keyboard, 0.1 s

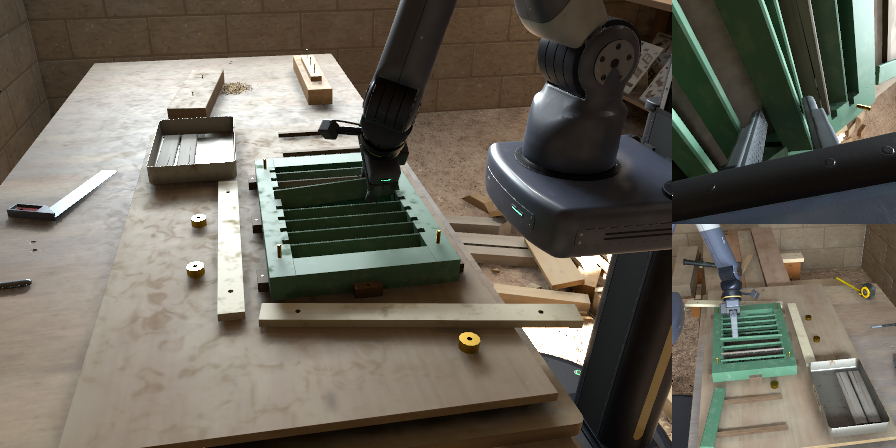R 58 436 936, -9 82 57, -14 -57 81, 40. Base. Camera 520, 0 48 88, 100 0 0

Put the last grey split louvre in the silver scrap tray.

> d1 r2 s2 k6 l1
